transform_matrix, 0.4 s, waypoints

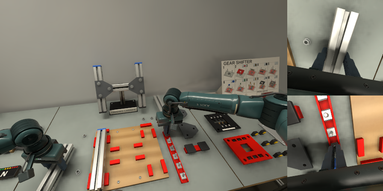R 473 -199 882, 0 0 -100, 0 100 0, 6. L 395 269 880, 0 0 -100, 20 98 0, 40. Base. Camera 116 -16 1382, 79 -15 -59, -18 -98 0
right matrix: -1.000 0.000 -0.001 0.473 0.000 1.000 -0.002 -0.199 0.001 -0.002 -1.000 0.882; gripper: 0.006
left matrix: -0.979 0.204 -0.003 0.395 0.204 0.979 0.002 0.269 0.003 0.001 -1.000 0.880; gripper: 0.040
base: 0.000 0.000 0.000

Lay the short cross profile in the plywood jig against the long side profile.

right matrix: -1.000 0.001 0.001 0.473 0.001 1.000 -0.002 -0.199 -0.001 -0.002 -1.000 0.882; gripper: 0.000
left matrix: -0.882 0.471 -0.002 0.397 0.471 0.882 0.002 0.231 0.003 0.001 -1.000 0.932; gripper: 0.001
